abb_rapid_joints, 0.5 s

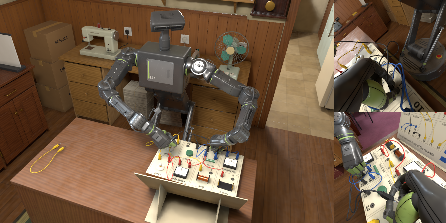R joints 81 1 -93 62 125 -50 20, 435 200 909, -70 37 -60, 63 72 -29, 1, tips 17 34 106, 19 57 107, 7 44 63, -10 42 56, -22 42 51. L joints 42 71 -46 82 114 -97 -98, 356 414 837, -11 0 -99, 28 96 -3, 0, tips 13 -35 123, 18 -58 126, 6 -44 66, -10 -41 60, -22 -41 53. Torso joints 377. Base. Camera 1436 488 1827, -77 -25 -58, -32 95 1
T_ROB_R: MoveAbsJ [81.2,1.3,-93.2,62.5,124.9,-50.3,19.8], vmax, fine, tool0;
T_ROB_R: g_MoveTo 1.3;
T_ROB_R: Set_thumb [17.3,34.3,105.9];
T_ROB_R: Set_index [18.7,56.6,106.9];
T_ROB_R: Set_middle [6.7,44.4,62.8];
T_ROB_R: Set_ring [-10.0,42.3,56.1];
T_ROB_R: Set_little [-21.8,41.8,51.2];
T_ROB_L: MoveAbsJ [41.6,71.5,-46.3,81.7,114.0,-97.5,-98.2], vmax, fine, tool0;
T_ROB_L: g_MoveTo 0.4;
T_ROB_L: Set_thumb [13.0,-35.4,123.4];
T_ROB_L: Set_index [18.2,-57.9,125.5];
T_ROB_L: Set_middle [6.1,-43.8,66.1];
T_ROB_L: Set_ring [-10.2,-41.2,60.0];
T_ROB_L: Set_little [-21.6,-40.6,53.2];
Set_torso [377.1];
Set_base [0.0,0.0,0.0];

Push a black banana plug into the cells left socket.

T_ROB_R: MoveAbsJ [81.3,1.5,-93.2,62.7,124.9,-50.2,19.8], vmax, fine, tool0;
T_ROB_R: g_MoveTo 0.0;
T_ROB_R: Set_thumb [18.6,44.9,100.3];
T_ROB_R: Set_index [20.6,46.4,101.4];
T_ROB_R: Set_middle [6.7,44.5,62.7];
T_ROB_R: Set_ring [-10.5,41.8,56.6];
T_ROB_R: Set_little [-21.1,40.9,51.9];
T_ROB_L: MoveAbsJ [43.3,72.4,-45.1,83.3,115.0,-99.7,-96.0], vmax, fine, tool0;
T_ROB_L: g_MoveTo 12.0;
T_ROB_L: Set_thumb [15.5,-27.1,124.5];
T_ROB_L: Set_index [15.3,-65.9,125.5];
T_ROB_L: Set_middle [6.2,-44.1,73.5];
T_ROB_L: Set_ring [-10.2,-40.4,65.8];
T_ROB_L: Set_little [-21.5,-39.6,58.6];
Set_base [0.1,-0.1,0.0];
